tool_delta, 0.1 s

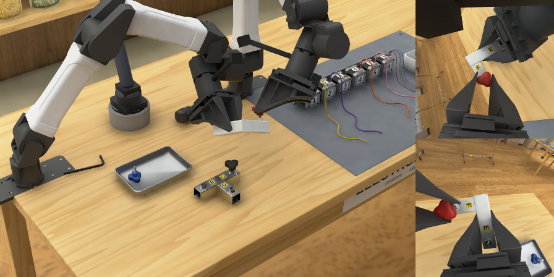R 68 842 1169, 26 46 -85, -82 -36 -44, 25. L 119 814 1198, -41 72 -57, 9 65 76, 28. Camera 986, 1 60 80, 100 -2 0

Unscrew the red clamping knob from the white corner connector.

R500500500500500500490 L500499500522500460497
